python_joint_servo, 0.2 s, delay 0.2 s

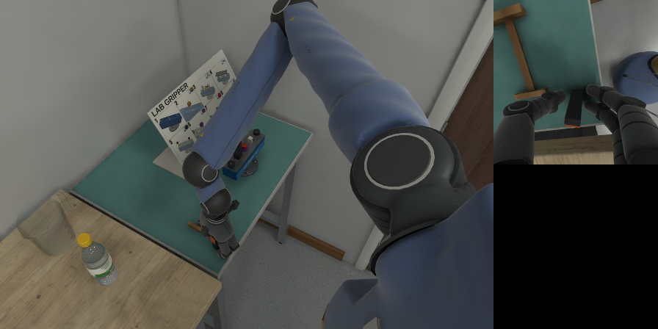R joints 58 84 -100 129 -59 -34 -3, 370 -517 28, 4 -10 -99, -66 75 -10, 34, tips 0 -29 177, 15 28 178, -15 27 178. Torso joints 916. Base. Camera 313 60 1071, -4 -65 -76, -100 5 0
arm.servo_j([1.014, 1.464, -1.754, 2.247, -1.026, -0.593, -0.057])
arm.gripper.move(0.034)
arm.move_thumb(0.000, -0.029, 0.177)
arm.move_index(0.015, 0.028, 0.178)
arm.move_middle(-0.015, 0.027, 0.178)
torso.move(0.916)
base.move(0.000, 0.000, 0.000)

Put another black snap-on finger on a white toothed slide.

arm.gripper.move(0.017)
arm.move_thumb(0.000, -0.020, 0.177)
arm.move_index(0.015, 0.019, 0.178)
arm.move_middle(-0.015, 0.018, 0.178)
